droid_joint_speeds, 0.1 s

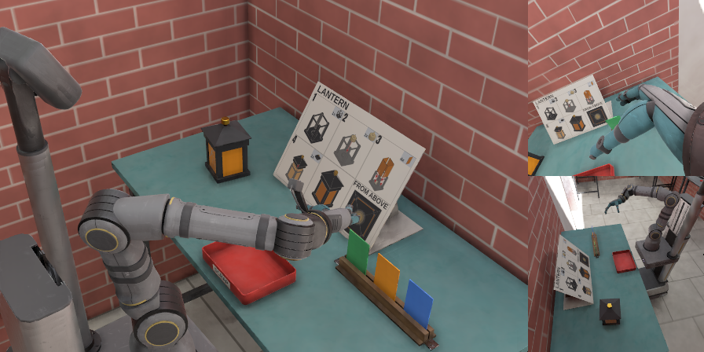R joints 21 -20 -25 114 56 67 -3, 389 -105 317, 38 82 -42, 86 -49 -17, 81, tips 13 -10 103, 18 89 104, 3 90 105. Torso joints 442. Base. Camera -308 -849 1101, 49 66 -57, 80 -60 0

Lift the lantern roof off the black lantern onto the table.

[0.00, -0.01, 0.00, 0.01, -0.01, 0.00, 0.00, 0.00, 0.000, 0.000, 0.000, 0.000, 0.000, 0.000, 0.000, 0.000, 0.000, 0.000, -0.057, 0.245, 0.00]
